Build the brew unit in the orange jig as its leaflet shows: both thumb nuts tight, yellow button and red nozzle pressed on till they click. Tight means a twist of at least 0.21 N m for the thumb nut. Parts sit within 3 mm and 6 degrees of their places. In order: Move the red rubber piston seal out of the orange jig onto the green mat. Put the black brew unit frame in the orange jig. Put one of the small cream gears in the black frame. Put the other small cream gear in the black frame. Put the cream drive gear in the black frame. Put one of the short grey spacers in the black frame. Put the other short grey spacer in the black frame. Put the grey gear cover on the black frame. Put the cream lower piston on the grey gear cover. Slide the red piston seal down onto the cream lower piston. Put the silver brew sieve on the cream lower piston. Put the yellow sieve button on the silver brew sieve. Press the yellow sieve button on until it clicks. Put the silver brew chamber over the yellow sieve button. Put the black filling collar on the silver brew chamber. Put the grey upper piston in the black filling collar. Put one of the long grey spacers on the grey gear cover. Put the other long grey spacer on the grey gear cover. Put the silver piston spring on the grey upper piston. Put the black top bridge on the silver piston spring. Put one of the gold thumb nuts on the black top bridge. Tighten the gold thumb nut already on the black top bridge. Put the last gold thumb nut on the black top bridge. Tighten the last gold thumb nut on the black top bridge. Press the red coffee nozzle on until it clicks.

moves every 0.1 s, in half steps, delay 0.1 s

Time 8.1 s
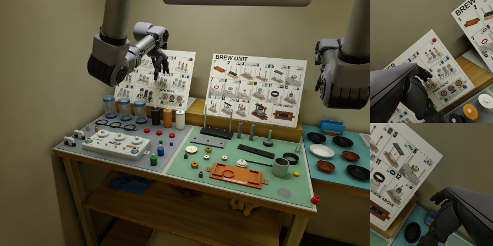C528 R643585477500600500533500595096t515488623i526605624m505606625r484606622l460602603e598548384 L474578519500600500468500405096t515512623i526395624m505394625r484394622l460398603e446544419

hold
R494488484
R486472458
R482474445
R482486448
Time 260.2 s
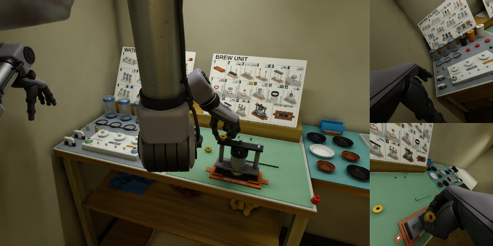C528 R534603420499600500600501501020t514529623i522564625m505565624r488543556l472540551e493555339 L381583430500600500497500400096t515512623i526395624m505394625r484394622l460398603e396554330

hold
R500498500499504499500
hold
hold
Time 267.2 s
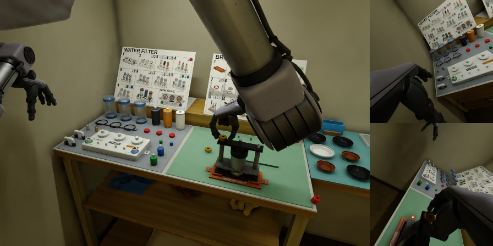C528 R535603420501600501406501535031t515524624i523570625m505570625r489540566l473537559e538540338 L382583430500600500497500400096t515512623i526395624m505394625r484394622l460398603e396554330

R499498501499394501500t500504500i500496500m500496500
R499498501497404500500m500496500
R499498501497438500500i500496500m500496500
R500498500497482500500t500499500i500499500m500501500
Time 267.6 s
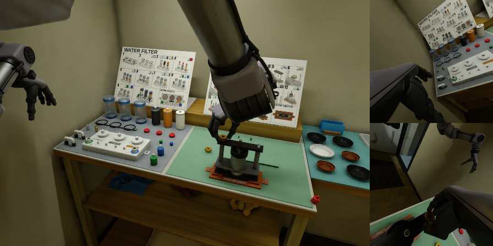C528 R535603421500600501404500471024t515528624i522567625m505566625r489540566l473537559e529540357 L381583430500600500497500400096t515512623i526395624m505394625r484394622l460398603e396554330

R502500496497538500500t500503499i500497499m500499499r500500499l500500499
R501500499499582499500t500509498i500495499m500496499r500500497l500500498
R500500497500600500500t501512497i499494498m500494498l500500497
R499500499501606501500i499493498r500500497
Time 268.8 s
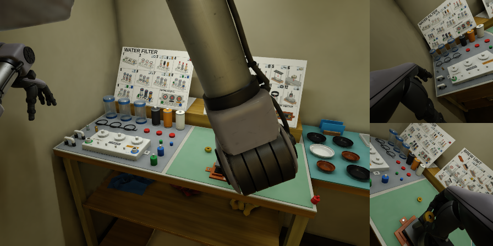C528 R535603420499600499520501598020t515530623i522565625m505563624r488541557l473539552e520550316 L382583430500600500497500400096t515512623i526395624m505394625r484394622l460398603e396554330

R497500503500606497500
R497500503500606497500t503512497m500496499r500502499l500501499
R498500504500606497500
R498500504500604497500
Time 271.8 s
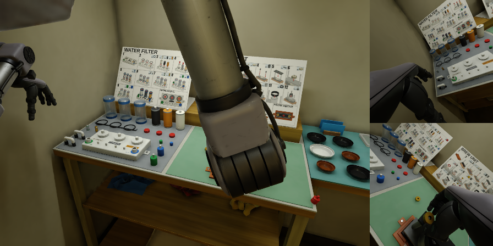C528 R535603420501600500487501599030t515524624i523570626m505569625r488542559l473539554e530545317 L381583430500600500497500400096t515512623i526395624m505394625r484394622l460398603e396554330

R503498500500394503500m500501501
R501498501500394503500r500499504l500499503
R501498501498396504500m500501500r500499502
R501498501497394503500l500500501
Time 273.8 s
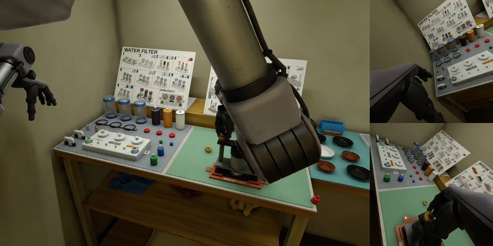C528 R535603420500600499490501599019t514530623i522566625m505563624r488541557l473539552e526547316 L382583430500600500497500400096t515512623i526395624m505394625r484394622l460398603e396554330

R496500504501608499500
R496500504501604499500
R497500503500606497500
R498500504500606497500
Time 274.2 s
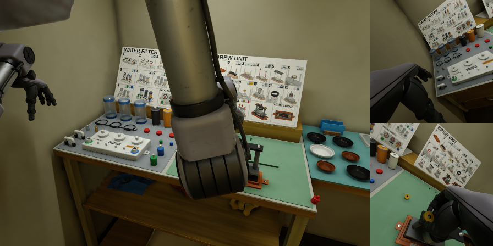C528 R535603420499600500564501577019t514530623i522566625m505563624r488542556l472540551e504555322 L382583430500600500497500400096t515512623i526395624m505394625r484394622l460398603e396554330

R497500506500606497500
R498500504499606499500
R498500504499600499500
R500500503499562499500
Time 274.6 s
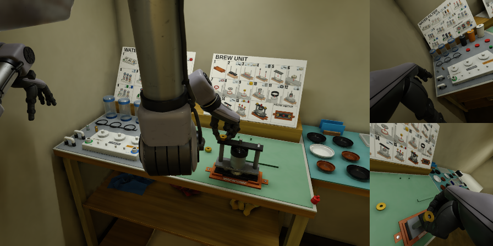C528 R534603420499600500600501510019t514530623i522566625m505563624r488542556l472540551e493555339 L381583430500600500497500400096t515512623i526395624m505394625r484394622l460398603e396554330

R500500503499524499500t505512497r500501499l500501500
R500500500t504510498i499494499m500498499
hold
R500500500t503512497i499492498
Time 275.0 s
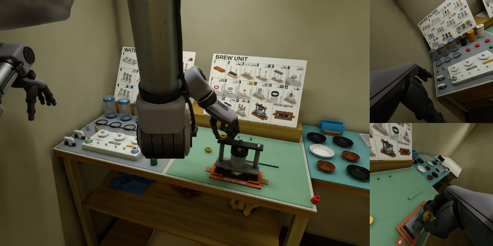C528 R534603421500600500600500491019t515530624i522566625m505562624r488543556l472540551e493555342 L381583430500600500497500400096t515512623i526395624m505394625r484394622l460398603e396554330

Rt502509498i499494499
Rt501503500i500498500m500499500
R501502501500492500500t500499500i500501500m500501500
R500502500500456500500
R499502499500418500500t500499500i500501500m500501500
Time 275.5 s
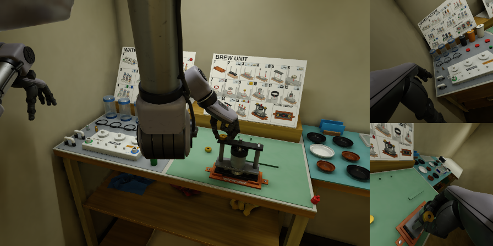C528 R535603421500600500600500505022t515529624i522568626m505564624r488543556l472540551e493555339 L382583430500600500497500400096t515512623i526395624m505394625r484394622l460398603e396554330

R500500497500400500500t500499500i500501500m500501500
R500498500501396501500t500497500i500503500m500503500
R500498500501394501500m500503500
R501498499501394501500t500499499i500501500
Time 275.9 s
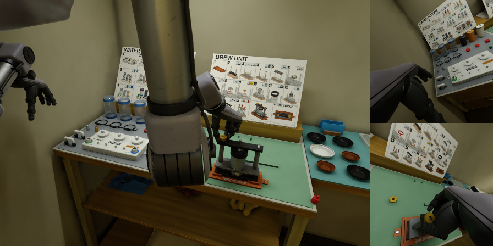C528 R534603420500600499568501573028t515525624i523571626m505566624r488543556l472540551e504555322 L381583430500600500497500400096t515512623i526395624m505394625r484394622l460398603e396554330

R501498499501396501500
R501498499501398501500t500499500m500501500r500499503l500499503
R501500499501396501500m500502501r500499505l500499504
R503500500500394503500r500499505l500499504
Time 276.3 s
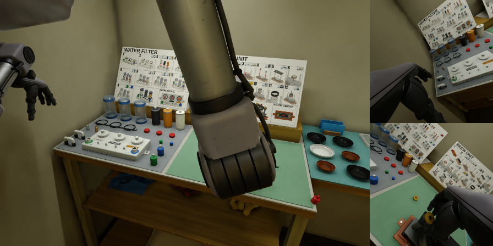C528 R534603420502600500495500600030t515525624i523570626m505568624r488542558l472540554e525548316 L381583430500600500497500400096t515512623i526395624m505394625r484394622l460398603e396554330

R503498500498398504500r500499505l500499504
R503498500498396504500r500499505l500499504
R503498500500396503500m500501500r500499504l500499503
R501498501500396503500l500499502
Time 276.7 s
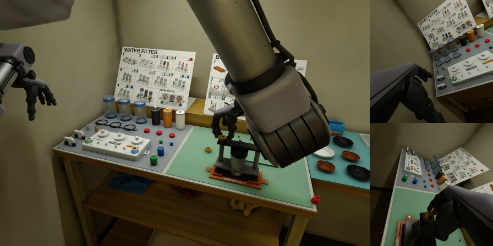C528 R535603420501600500427501568031t515524624i523570626m505569625r489541565l473538559e539540327 L382583430500600500497500400096t515512623i526395624m505394625r484394622l460398603e396554330

R501498501497394503500
R501496501497398503500i500496499m500499500
R499498501497398503500t500504500i499494499m500496500r500500501
R499498501497402500500m500496500
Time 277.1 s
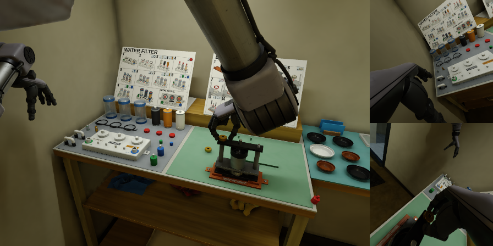C528 R535603420500600502400500495028t515525624i522568625m505568625r489540566l473538559e534541350 L382583430500600500497500400096t515512623i526395624m505394625r484394622l460398603e396554330

R499496501496440498500i500499500m500496500
R501498499496484498500t500499500i500499500m500501500
R504500496497540500500t500503499i500496499m500499499r500500499l500500499
R503500497497584500500t501509498i499493499m500496499r500500497l500500497
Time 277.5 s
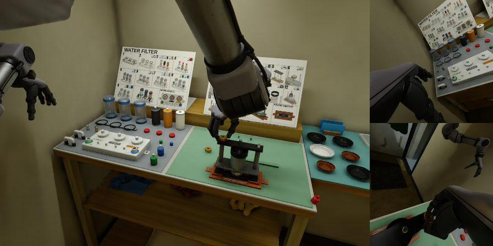C528 R535603421500600501402500482024t515528624i522568626m505566625r489540566l473538559e531540355 L381583430500600500497500400096t515512623i526395624m505394625r484394622l460398603e396554330

R500500497497602500500t501512497i499492498m500495498
R499500499500604500500m500495498r500500497l500500498
R499500499503606500500t501511497i499491498m500494498r500500497l500500498
R499500499503606500500i499492498r500500497l500500498
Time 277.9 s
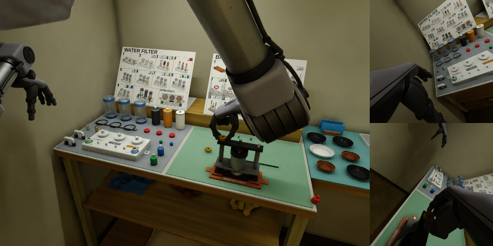C528 R535603420501600499417502556020t515530623i522566625m505564624r489541562l473538556e539540332 L382583430500600500497500400096t515512623i526395624m505394625r484394622l460398603e396554330

R499500501501604501500m500495499r500500497l500500498
R499500501503606500500r500501497l500501498
R499500501503606500500
R497500500503604500500r500501497l500501498
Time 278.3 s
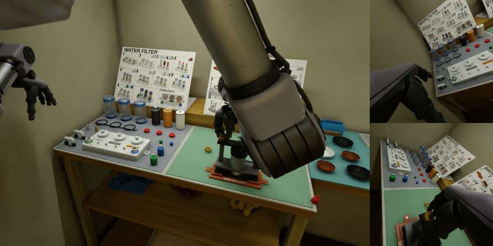C528 R535603420500600499480501598019t515530623i522566625m505564625r488541558l473538553e531545317 L381583430500600500497500400096t515512623i526395624m505394625r484394622l460398603e396554330

R497500503501606499500
R497500503500606497500
R498500504500606497500t502510497i499494498r500501499l500501499
R498500504500606497500
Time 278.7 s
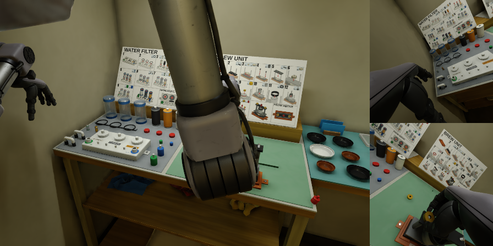C528 R535603420499600499556501583020t514530623i522565625m505563625r488542556l472539552e508554319 L381583430500600500497500400096t515512623i526395624m505394625r484394622l460398603e396554330

R500500503500606497500m500497499l500501499
R500500503500608497500t503512497m500497499
R501500504500606497500t503513497
R501498504499600499500
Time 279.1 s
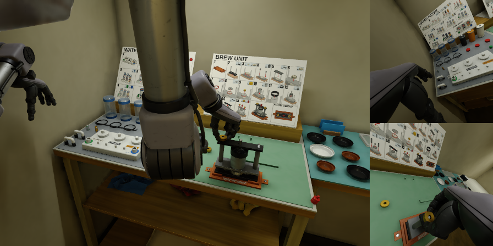C528 R534603420499600500598500519020t515529624i522565625m505563624r488543556l472540551e495556335 L381583430500600500497500400096t515512623i526395624m505394625r484394622l460398603e396554330

R500498503499562499500
R500500500499522499500
R500500500t502509498
Rt502510498
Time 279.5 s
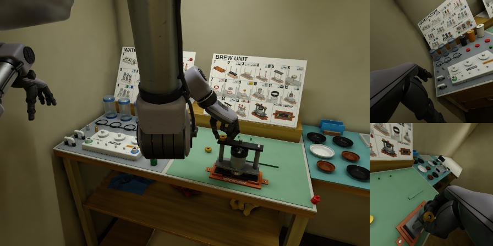C528 R534603420500600500600500492020t515530624i522565625m505563625r488543556l472540551e493555342 L381583430500600500497500400096t515512623i526395624m505394625r484394622l460398603e396554330

Rt502511497
R500500500t502507498i500496499m500498499
Rt502505499i500497500m500499500
Rt501502500i500499500
R500500500500494500500t499500500i500500499m500500499
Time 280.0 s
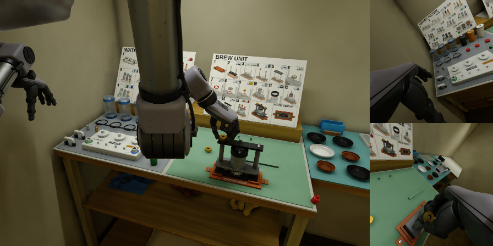C528 R534603421500600500600500492021t515529624i522566626m505564625r488543556l472540551e493555342 L381583430500600500497500400096t515512623i526395624m505394625r484394622l460398603e396554330

R500500500500458500500t500499500m500501500
R500500500500418500500i500501500m500501500
R500502497500400500500t500499500i500501500m500501500
R501500499503394500500t500498500i500503501m500502500
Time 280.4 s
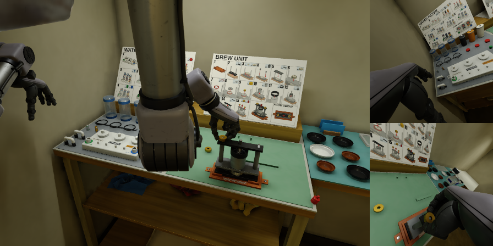C528 R534603420500600499591500542024t515527624i522567625m505566625r488543556l472540551e497556330 L381583430500600500497500400096t515512623i526395624m505394625r484394622l460398603e396554330

R501498499501398501500t500498500i500502500
R501498499501396501500i500501500
R501498499501396501500t500499500m500502500r500499502l500499501
R501498499501394501500r500498504l500498504
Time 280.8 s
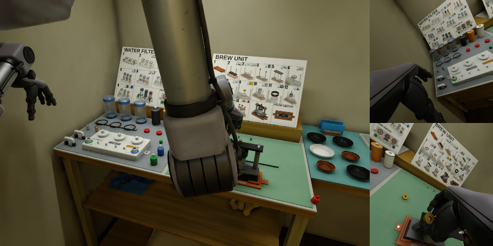C528 R534603420501600499534501594029t515525624i522569625m505568625r488542556l472540551e514552317 L381583430500600500497500400096t515512623i526395624m505394625r484394622l460398603e396554330

R501500499501398501500r500498505
R501500499500398503500i500501500r500499505l500499504
R501500499498398504500r500500504l500500504
R503498500500396503500m500501500r500500504l500500503
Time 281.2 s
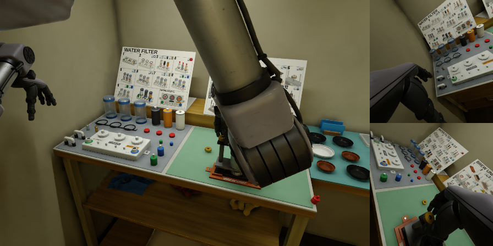C528 R535603420501600499459501591030t515525624i523570625m505569625r489541562l473538557e535543320 L382583430500600500497500400096t515512623i526395624m505394625r484394622l460398603e396554330

R503496500500394503500t500499500l500500502
R501496501498396504500r500500502l500499502
R501498501498394504500
R500498503499396501500t500502500i500499500m500499500l500500501
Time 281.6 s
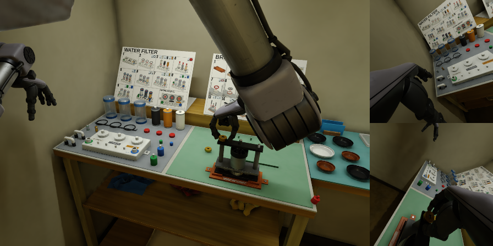C528 R535603420501600501406501535031t515524624i523570625m505570625r489541565l473537559e538540338 L382583430500600500497500400096t515512623i526395624m505394625r484394622l460398603e396554330

R500498503497394500500t500505500i500496500m500496500
R499496501496402501500m500496500
R499496501496440501500t500504500i500501500m500496500
R501498499497484500500t500502499i500498499m500500499l500500499
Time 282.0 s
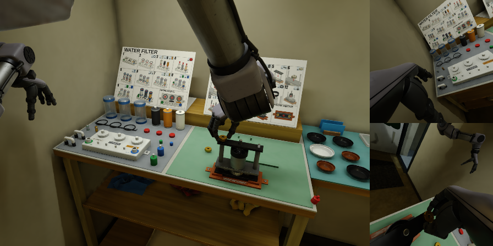C528 R535603421500600501404500471024t515528624i522569626m505566625r489541565l473538560e529540358 L381583430500600500497500400096t515512623i526395624m505394625r484394622l460398603e396554330

R502500496499538499500t501506498i500496499m500499499r500500498l500500498
R500500497499582499500t500505498r500500497l500500497
R500500497499602501500t500505499m500498500r500500497
R499500499500604503500t501505499i500496499m500498499r500500497l500500498
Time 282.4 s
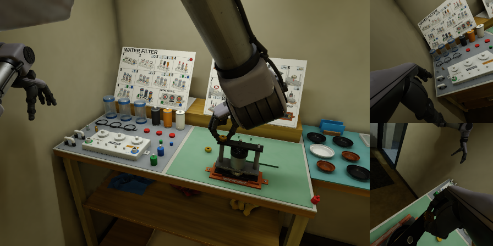C528 R535603420501600500402501519021t514531623i522568625m505566624r489541563l473538557e536541344 L382583430500600500497500400096t515512623i526395624m505394625r484394622l460398603e396554330

R499500499501606501500t502507498i500495499m500497499r500500497l500500498
R497500500501606501500t502508498i500495499m500497499l500500498
R497500500503604500500t502509498i500494499r500501497l500500498
R496500501503604500500t502511497i499493498m500496499l500501498
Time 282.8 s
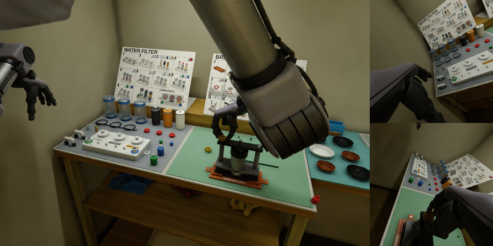C528 R535603420501600499445501583020t514531623i522567625m505564624r488541559l473538554e538541323 L382583430500600500497500400096t515512623i526395624m505394625r484394622l460398603e396554330

R496500501503606500500r500501497l500501498
R496498501503606500500t503511497r500501498l500501498
R496498504501606499500l500501498
R497500506501606499500r500501499
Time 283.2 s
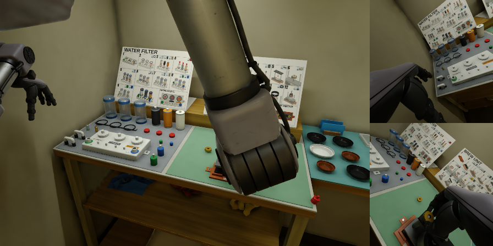C528 R535603420499600499519501598019t514531623i522566625m505564624r488542556l472539552e520550316 L382583429500600500497500400096t515512623i526395624m505394625r484394622l460398603e396554330

R497500506501606499500t503512497i499494499l500501499
R497500503500606497500
R497500503500608497500
R498500504500606497500
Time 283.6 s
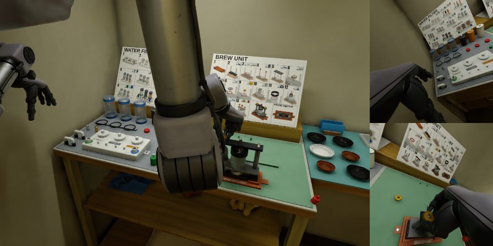C528 R535603420499600500583501555019t515531623i522567625m505564624r488543556l472540551e500555325 L381583430500600500497500400096t515512623i526395624m505394625r484394622l460398603e396554330

R498500504499606499500
R501500504499596499500
R500500503499564499500
hold
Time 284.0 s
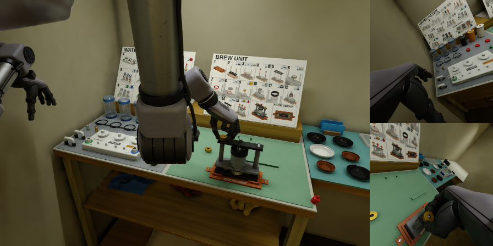C528 R534603421499600501600501493019t515531624i522567625m505564624r488543556l472540551e493555342 L381583430500600500497500400096t515512623i526395624m505394625r484394622l460398603e396554330

R501500499499504499500t502509498m500498500
Rt502510497m500497499
Rt503511497
Rt502508498i500495499m500498499
Rt501503500i500498500m500499500
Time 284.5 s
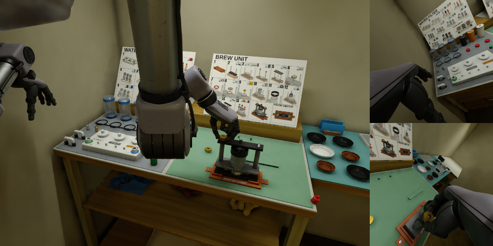C528 R534603421500600500600500491019t515531624i522566625m505563624r488543556l472540551e493555342 L381583430500600500497500400096t515512623i526395624m505394625r484394622l460398603e396554330

R501502501500494500500t500499500i500501500m500501500
R500502500500458500500
R499502499500418500500i500501500m500502500
R500500497500398500500t500499500i500501500
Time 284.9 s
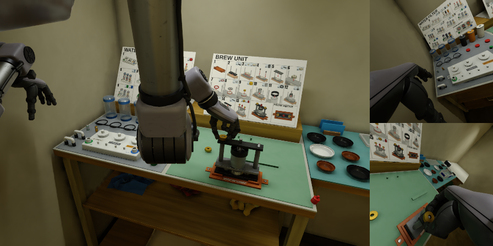C528 R534603420500600499597500522023t515528624i522568625m505565624r488543556l472540551e494556334 L381583430500600500497500400096t515512623i526395624m505394625r484394622l460398603e396554330

R501498499500394500500t500498500i500503500m500503500
R501498499501396501500t499498500i500502500
R503498497501396501500t499499499
R501498499501394501500
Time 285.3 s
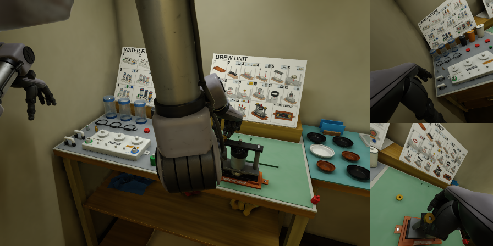C528 R535603420500600499553501585028t515526624i523570625m505568624r488543556l472540551e508554319 L381583430500600500497500400096t515512623i526395624m505394625r484394622l460398603e396554330

R500498500501394501500t500499500r500499503l500499503
R501498499501394501500
R503498500501394504500
R503500500500396503500m500501501r500499504l500499503
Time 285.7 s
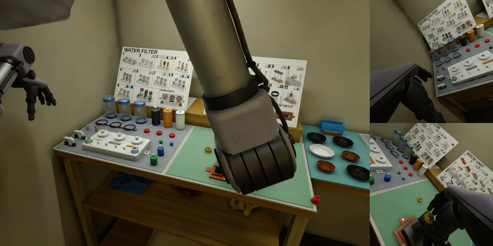C528 R535603420501600499477501597029t515525624i523570625m505568624r488542558l473539554e531545317 L382583430500600500497500400096t515512623i526395624m505394625r484394622l460398603e396554330

R503498500500394503500r500499505l500499504
R500498500500396503500t500499500r500499505l500499504
R501496501500398503500m500501500r500499504l500499503
R501498501498396504500
